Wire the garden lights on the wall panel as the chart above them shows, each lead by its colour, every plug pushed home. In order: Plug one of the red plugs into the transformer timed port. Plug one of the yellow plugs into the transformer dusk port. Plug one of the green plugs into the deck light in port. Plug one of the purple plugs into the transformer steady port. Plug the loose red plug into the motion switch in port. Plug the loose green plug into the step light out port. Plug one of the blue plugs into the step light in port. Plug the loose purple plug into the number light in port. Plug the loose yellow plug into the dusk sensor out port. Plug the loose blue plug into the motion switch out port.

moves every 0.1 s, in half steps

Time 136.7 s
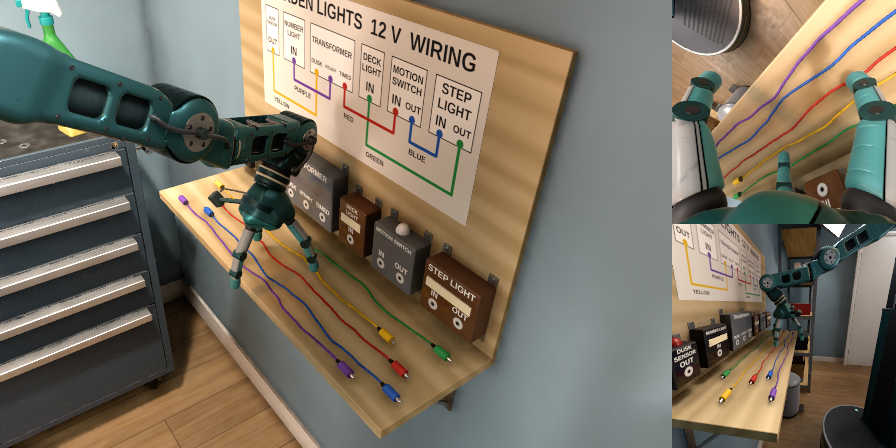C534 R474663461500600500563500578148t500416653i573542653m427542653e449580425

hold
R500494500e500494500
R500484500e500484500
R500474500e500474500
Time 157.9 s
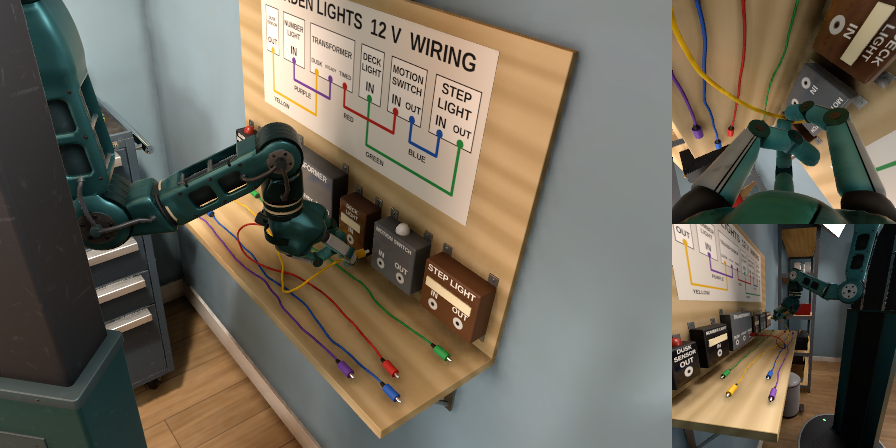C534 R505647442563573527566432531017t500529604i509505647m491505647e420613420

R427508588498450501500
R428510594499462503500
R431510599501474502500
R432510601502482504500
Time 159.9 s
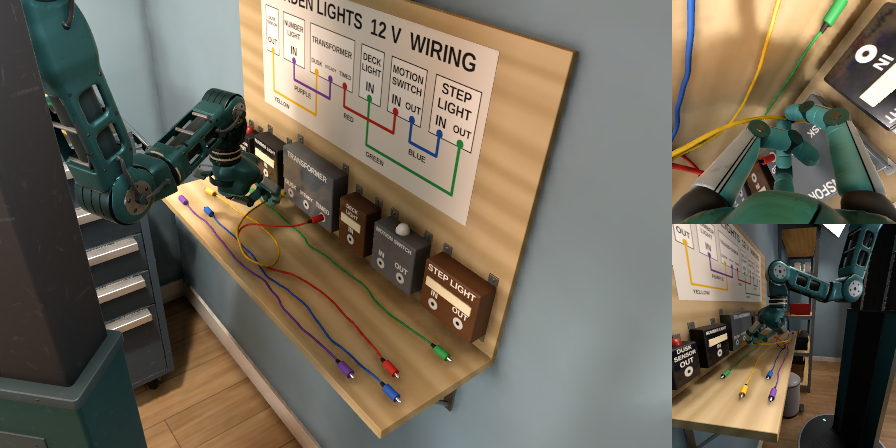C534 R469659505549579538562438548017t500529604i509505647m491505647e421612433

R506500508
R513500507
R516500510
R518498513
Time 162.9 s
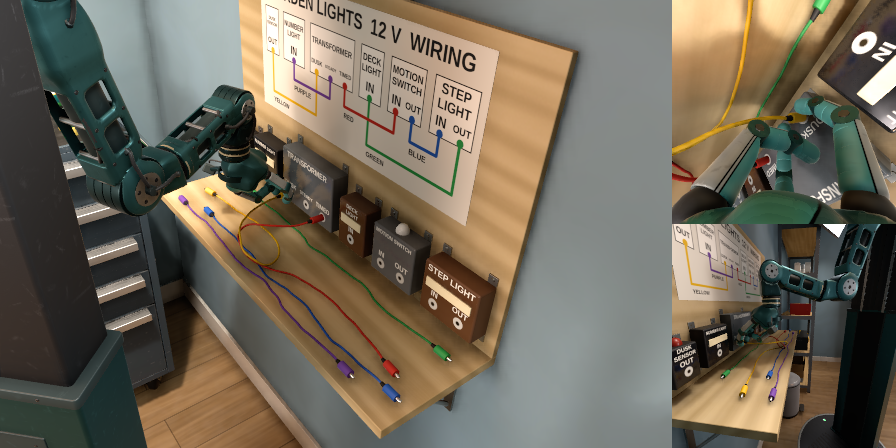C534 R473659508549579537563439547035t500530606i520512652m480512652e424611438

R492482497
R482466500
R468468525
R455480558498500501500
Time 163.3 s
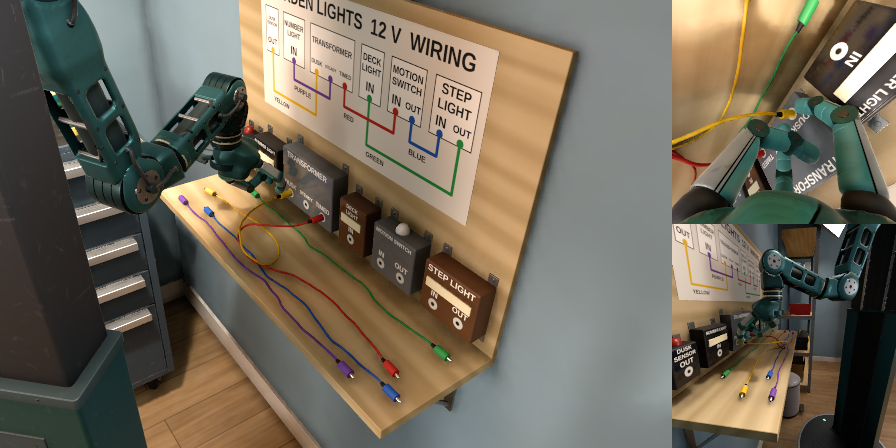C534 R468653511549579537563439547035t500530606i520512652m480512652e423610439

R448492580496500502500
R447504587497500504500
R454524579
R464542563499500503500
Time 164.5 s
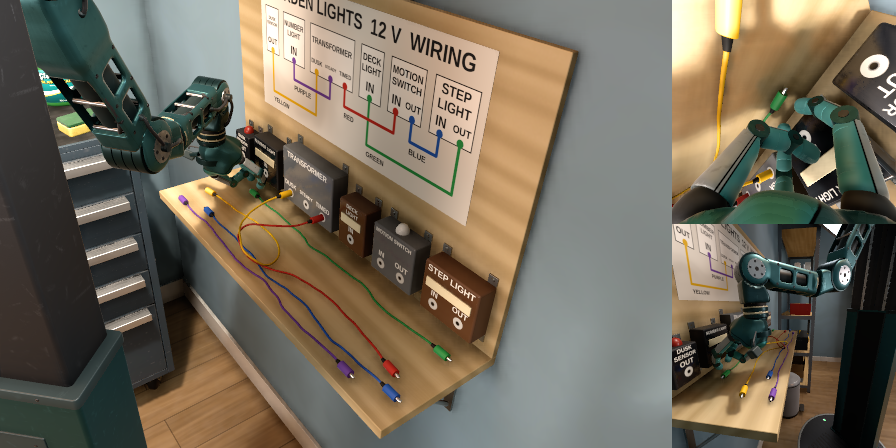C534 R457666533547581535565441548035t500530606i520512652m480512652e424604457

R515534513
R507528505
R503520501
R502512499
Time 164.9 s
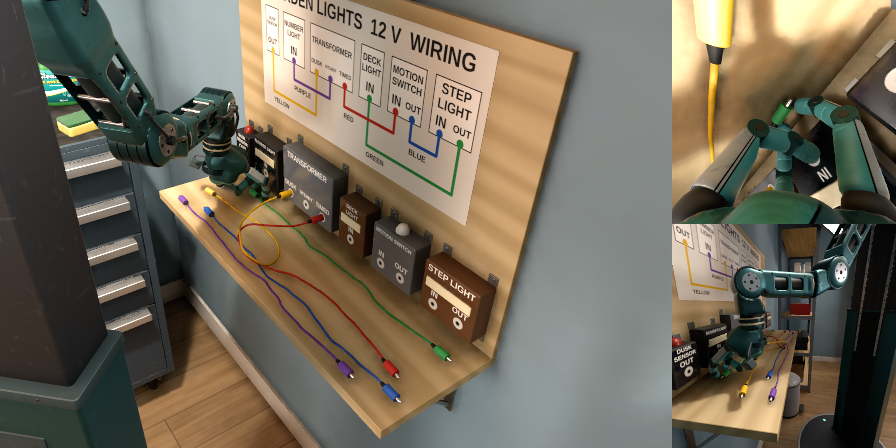C534 R459671534547581535565441548035t500530606i520512652m480512652e425602460

R496506497
R493502495
R482500487
R474500479
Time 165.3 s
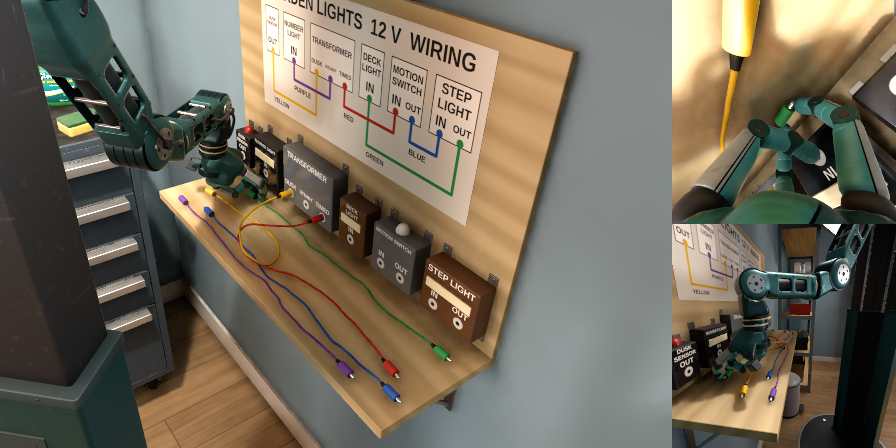C534 R456672532547581535565441548035t500530606i520512652m480512652e424603458

R469500478
R469500478
R469500478
R471496479500498500500
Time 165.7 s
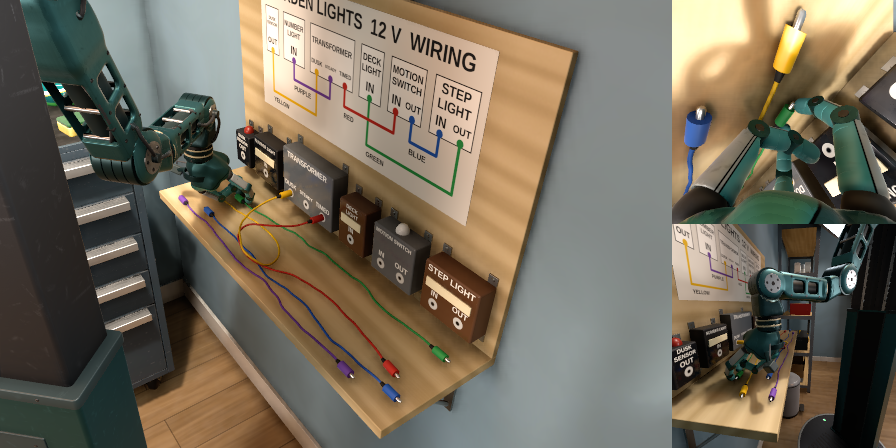C534 R449672527547581535565441548035t500530606i520512652m480512652e421606452

R483482484500494500500
R496470491500488500500
R504474494503472501500
R511486490502456499500
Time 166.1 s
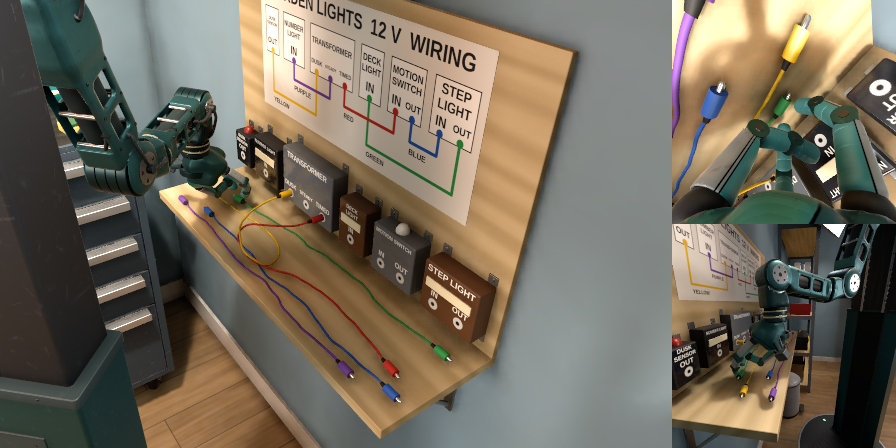C534 R448667525541580543556441557035t500530606i520512652m480512652e420608447

R514492488502448499500
R513496489504444498500
R513498491504444498500
R513498491504444498500
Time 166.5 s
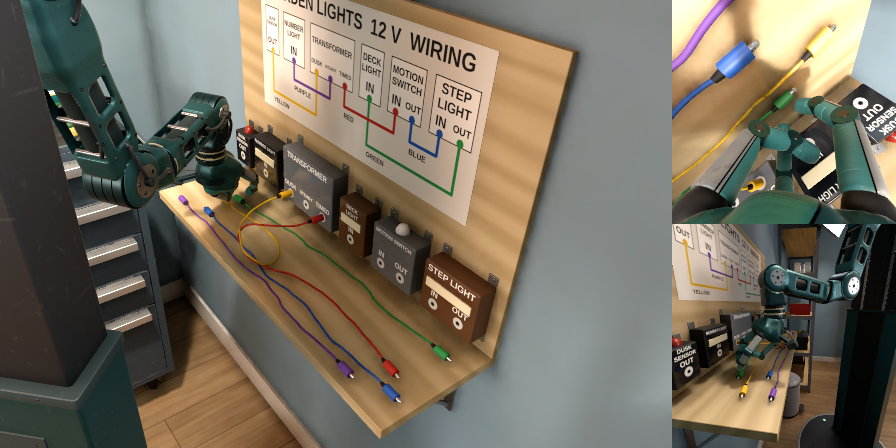C534 R451665523520579558528439574035t500530606i520512652m480512652e421610441

R514498493504444498500
R514500493504444498500
R514498493502444499500
R513498496502448499500
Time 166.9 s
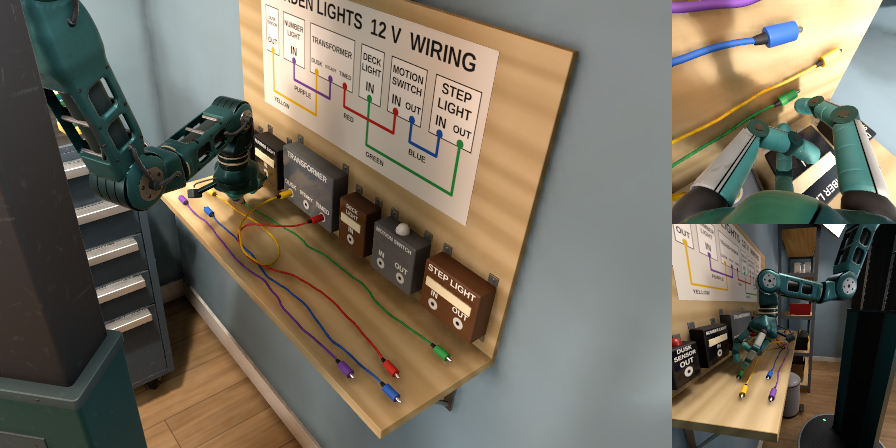C534 R453665522494577563495437577035t500530606i520512652m480512652e424610440

R511498499504456498500
R508498498502466499500
R504498498502480499500
hold
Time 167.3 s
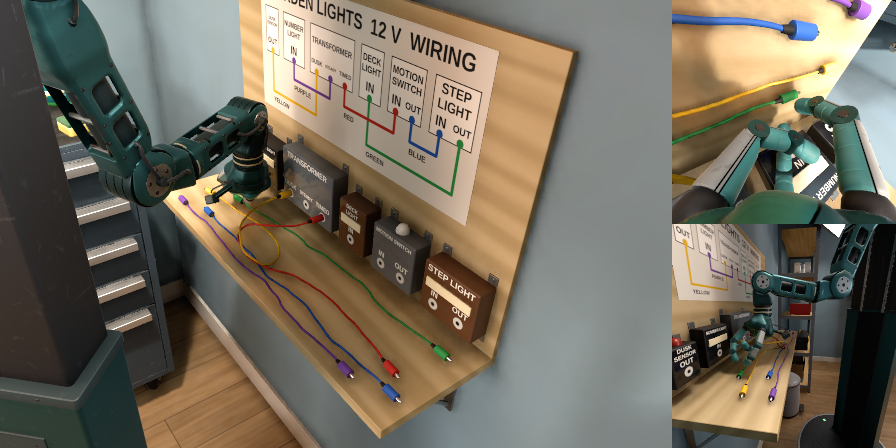C534 R454665521481576562478435573035t500530606i520512652m480512652e427609442

hold
hold
R498512505497490499500
R496524509497480499500
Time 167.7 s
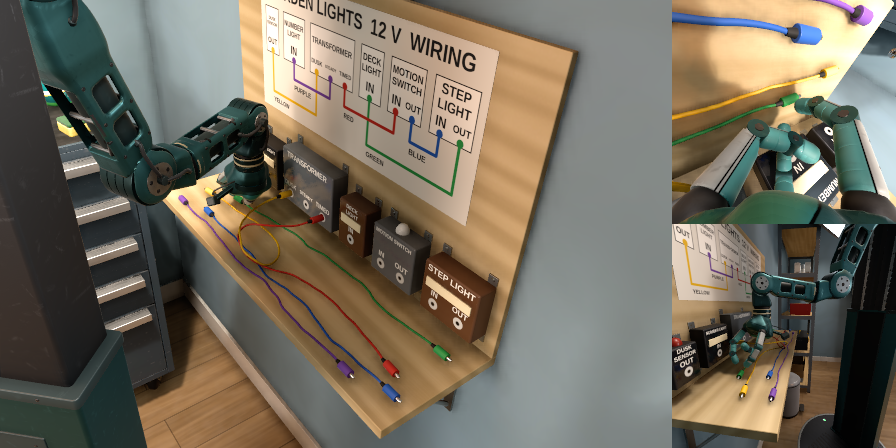C534 R454666522479577560474436573035t500530606i520512652m480512652e428609443

R496532509500484500500
R498532505
R500520500500498500500
R499506498
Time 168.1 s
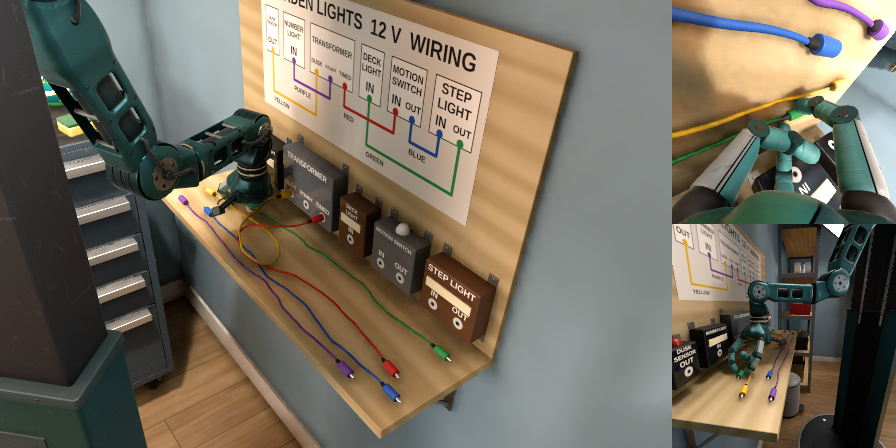C534 R453672523475577559471436571035t500530606i520512652m480512652e429608445

hold
hold
Ri493496501m507496501
Ri486492493m514492493
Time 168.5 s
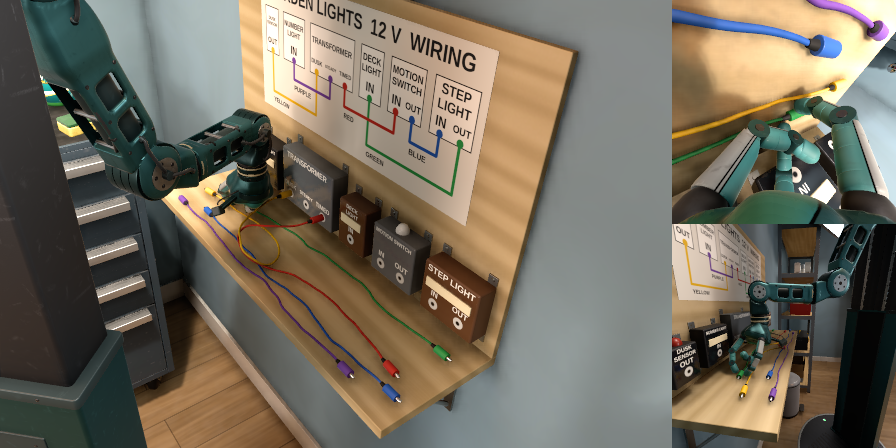C534 R453672523475577559471436571031t500530606i518510653m482510653e429608445

Ri486492493m514492493
Ri486492492m514492492
Ri486492491m513492491
hold
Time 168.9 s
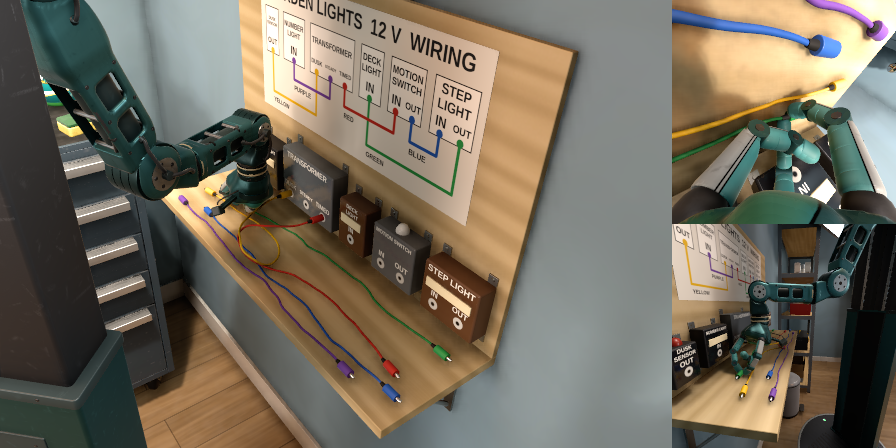C534 R453672523475577559471436571022t500530606i512507650m488507649e429608445

hold
Rt500499498
Rt500499497
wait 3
R490478494502506499500
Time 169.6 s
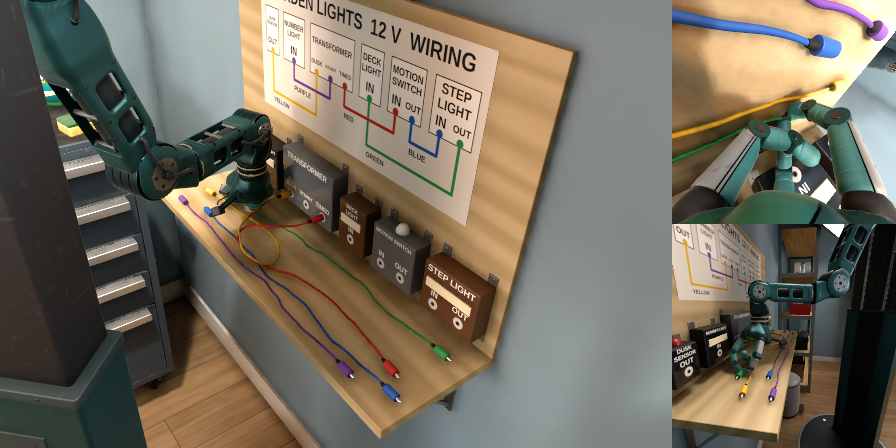C534 R453672523475577559471436571021t500529603i512507650m488507649e429608445

R479452486502516499500
R469430469502532499500
R463422449502546499500
R465432430504558500500
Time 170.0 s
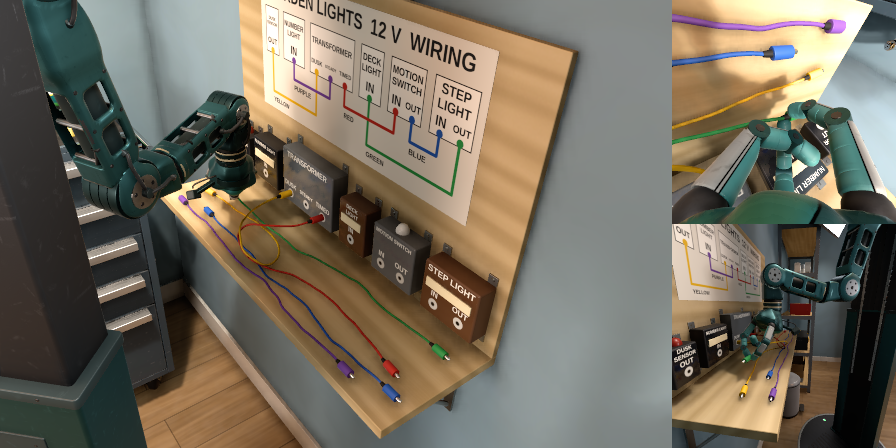C534 R448658516490576564486435575021t500529604i512507650m488507649e421612434

R473448419504566500500
R488464412504570503500
R504474409504570503500
R527482406503568501500
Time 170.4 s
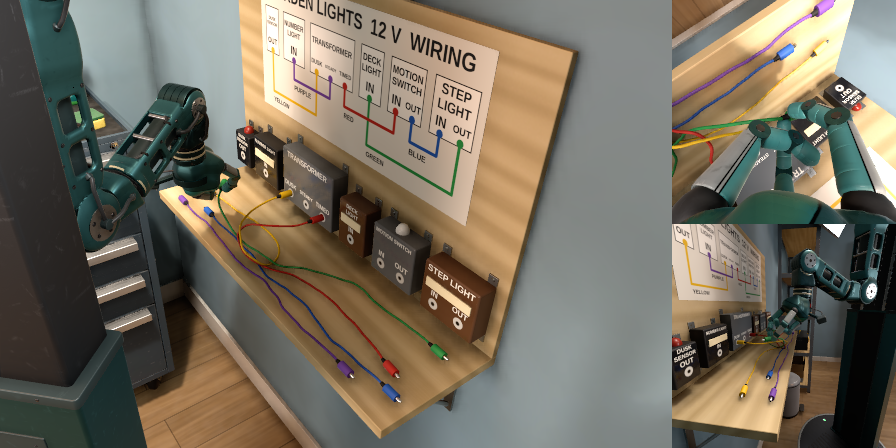C534 R446649497523575563525433570021t500529603i512507650m489507649e412613415

R547490403501564502500
R562498404501560502500
R572502411500554500500
R584506422500548500500
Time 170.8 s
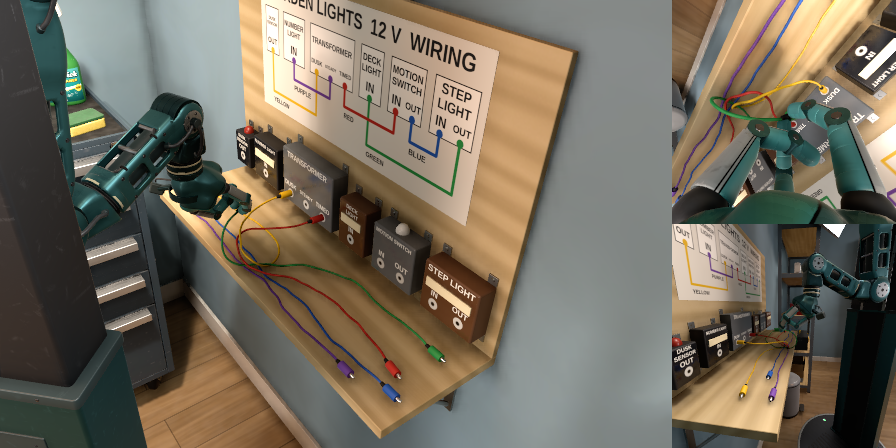C534 R459648476547574547554433552021t500529603i512507650m489507649e405612406

R596510432498542501500
R606514447496534500500
R612520460496524500500
R613524475496518502500
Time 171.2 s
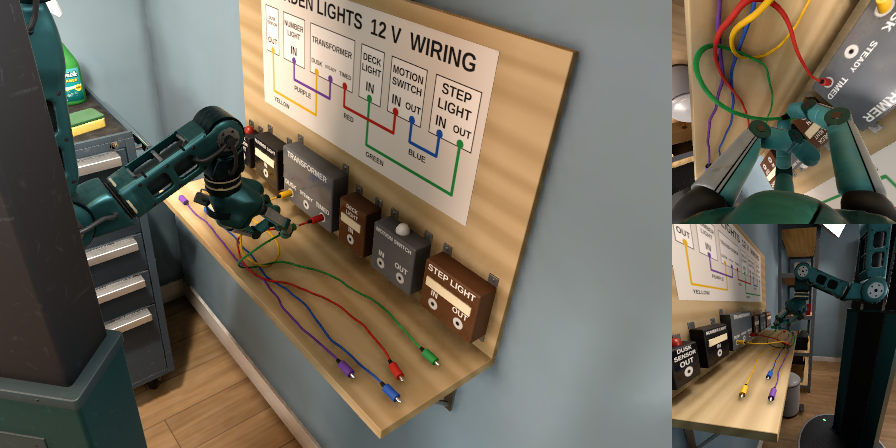C534 R481651464557575532566434537021t500529604i512507650m489507649e408613415

R602526489497514504500
R578526504498508501500
R551524513
R524516513
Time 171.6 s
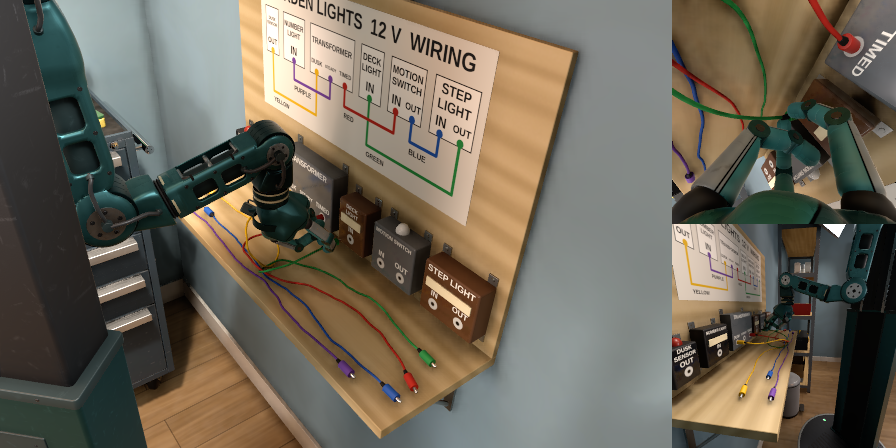C534 R499657463558577528569436533021t500529603i512507650m489507649e420613423

hold
hold
hold
hold
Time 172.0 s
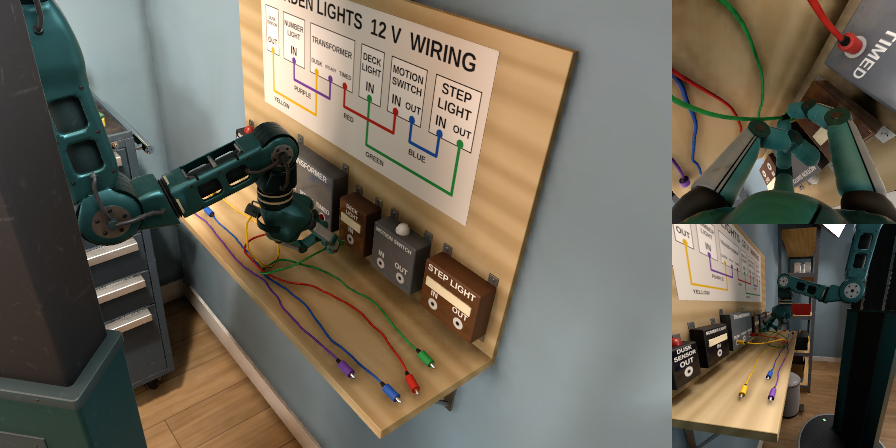C534 R500658464558576528569436533021t500529604i512507650m489507649e421613423

hold
hold
R506498504498500501500
R511498508499500503500
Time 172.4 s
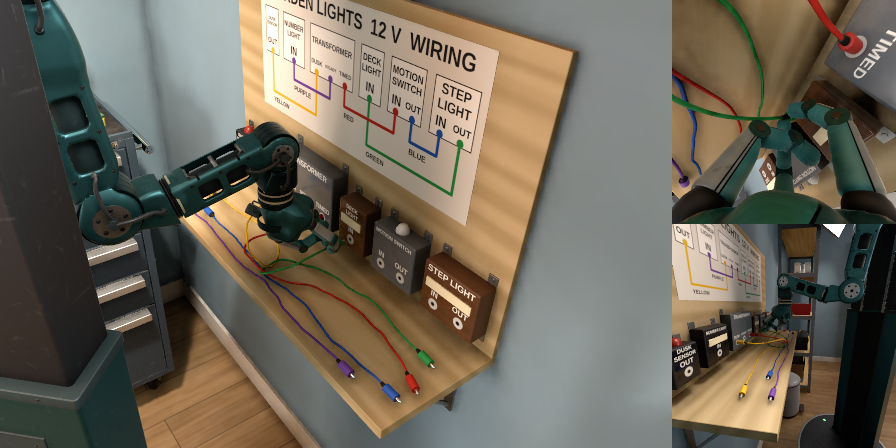C534 R500658464558577527569436533021t500529603i512507650m489507649e421613423

R514500511
R517500512
R518500513
R517498516
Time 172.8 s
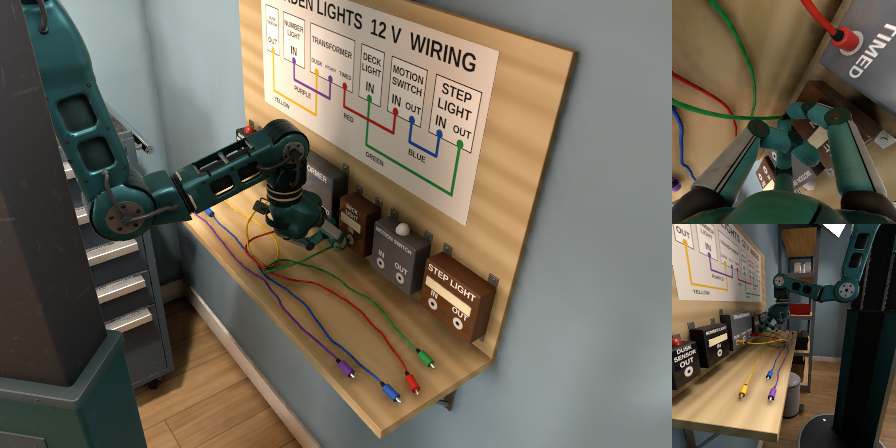C534 R503658466557578527570437533021t500529603i512507649m488507649e425612425

R521498519t500501502
R523498520
R523498520t500500499
R518500513t500499498
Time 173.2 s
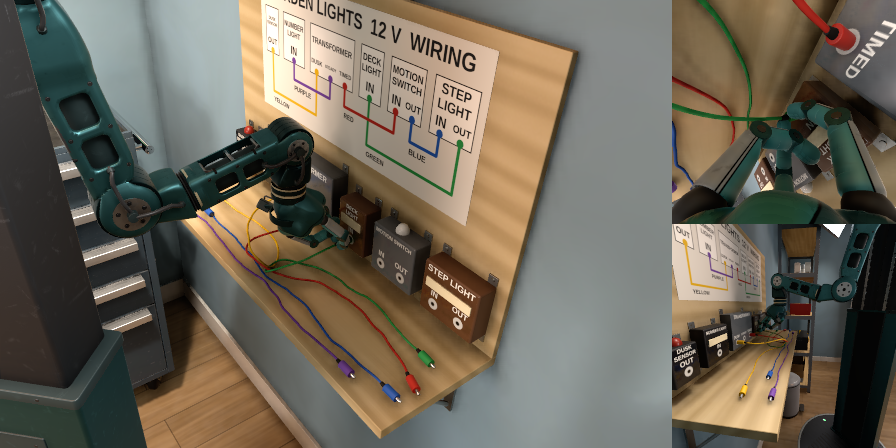C534 R504658467557578526571438533022t500530605i511507649m488507648e428612427

R512498510
R505498506
R502498504
R498498501
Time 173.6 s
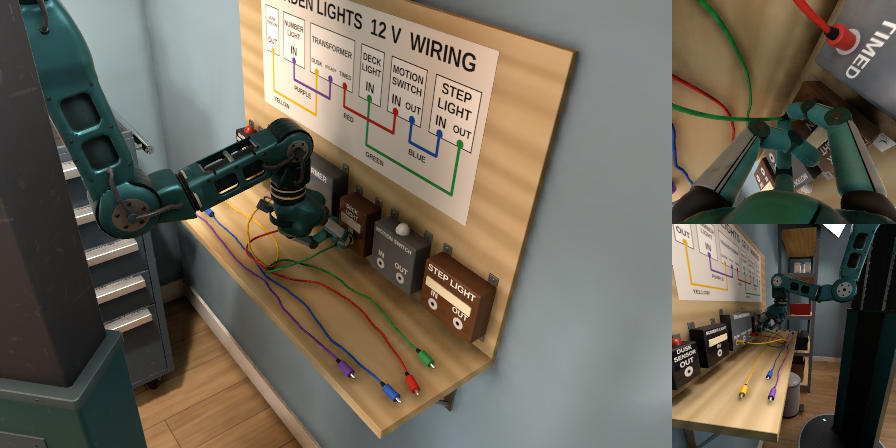C534 R504658467557578527570437533021t500529603i511507649m488507648e427612426

hold
hold
Rt500501503i503502499m497502499
Ri507504499m493504499
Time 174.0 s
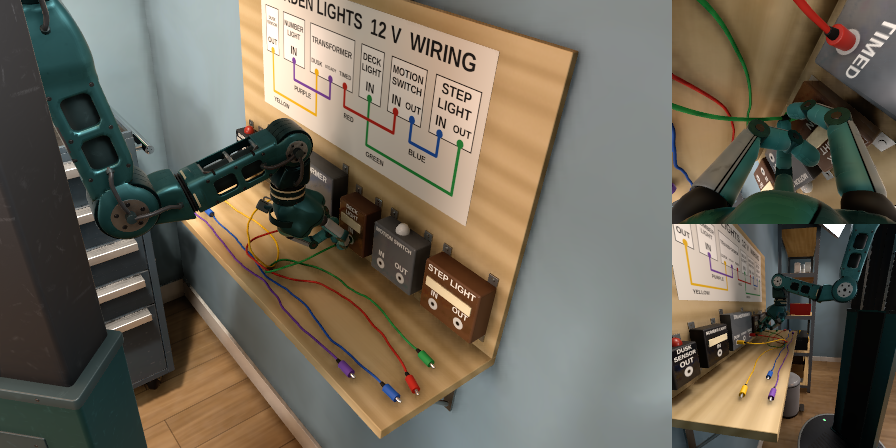C534 R504658467557577527570437533021t500529604i512507649m488507648e426612426

Rt500500499
Ri507504499m493504499
Rt500499498i506503502m494504502
Ri503502504m497502504
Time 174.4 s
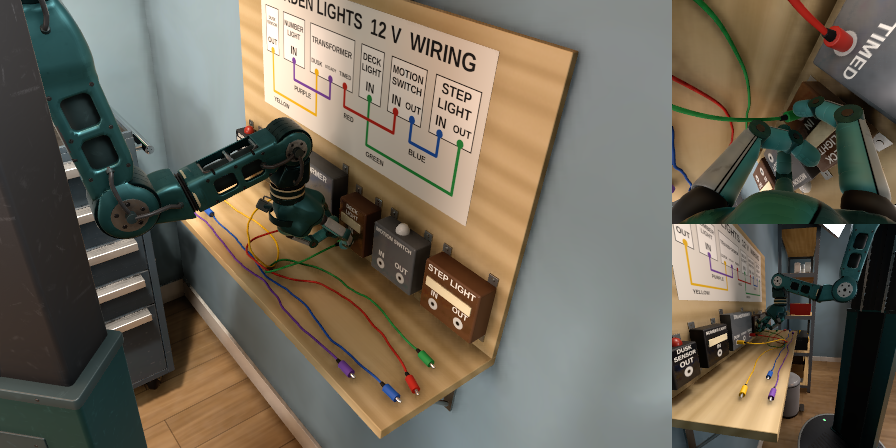C534 R504658468557577527570436533033t500529603i519511648m480511647e426612426

Ri500500503m501499503
Rt500500501i500500503m502499503
Rm501499502
Rt500501502i500500501
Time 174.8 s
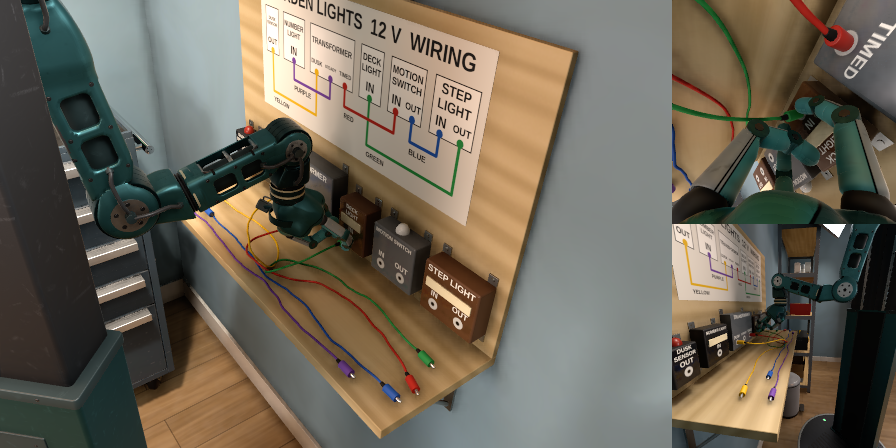C534 R504658467557577527570437533035t500529605i521512652m479512652e426612426

Rt500501502
Rt500501502
R499496498
R492482488500502500500
R485468474500508500500
R488472445500526500500
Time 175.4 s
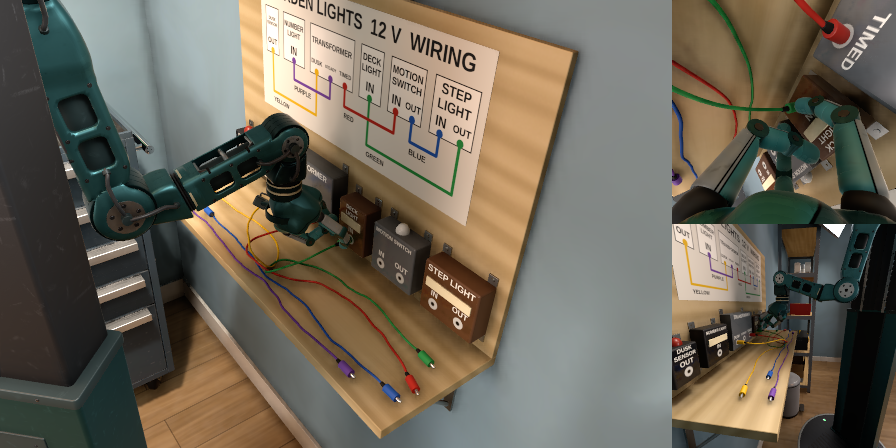C534 R502654465558577526571437532035t500530606i521512652m479512652e424612425

R495486418500544500500
R497496401499554498500
R499498395499558498500
R502500396500560500500
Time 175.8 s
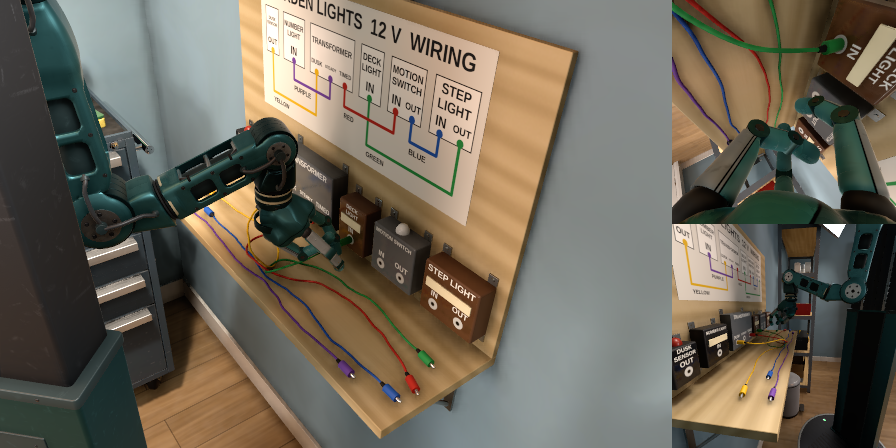C534 R502652444564577503577436503035t500530606i521512652m479512652e419613421

R504504395500560500500
R505508399499558498500
R505516402499556498500
R505530411498550501500
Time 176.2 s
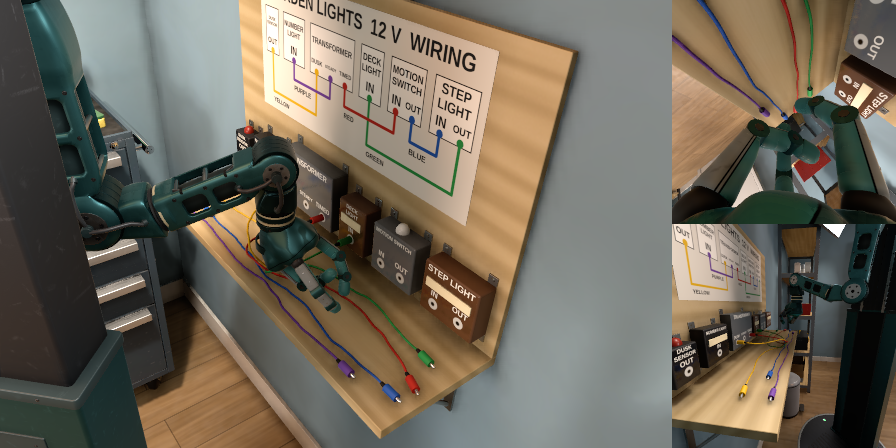C534 R503654421559577476571436470035t500530606i521512652m479512652e417613420

R504542427498542501500
R502546454499526498500
R501542479499512498500
R499526494
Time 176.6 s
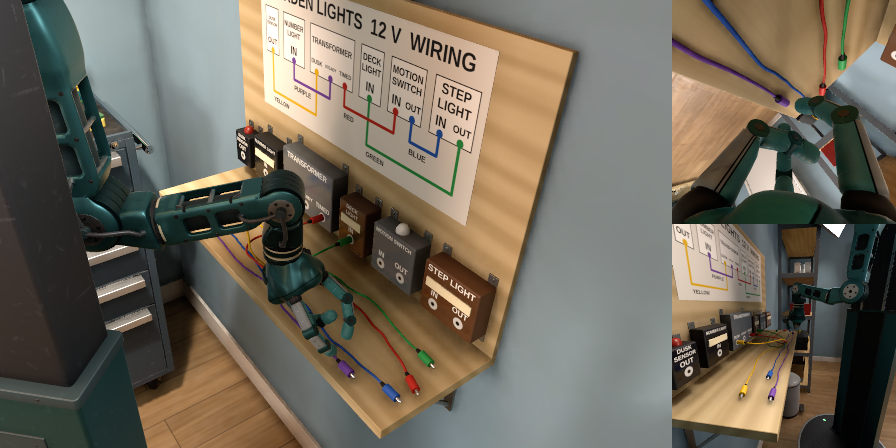C534 R503664409553577463563436456035t500530606i521512652m479512652e418613420

hold
hold
R501500502
R502504499
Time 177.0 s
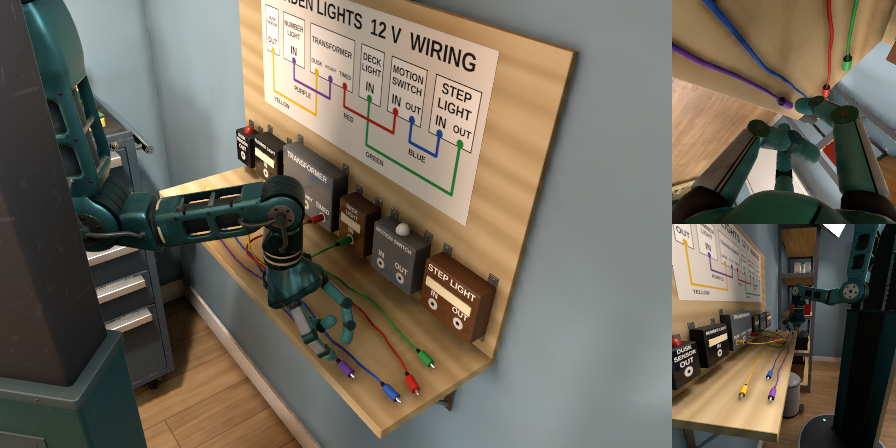C534 R503665409553576463562436456035t500530606i521512652m479512652e418613420

R508514494500494500500
R513526491500490500500
R510532493
R504530498
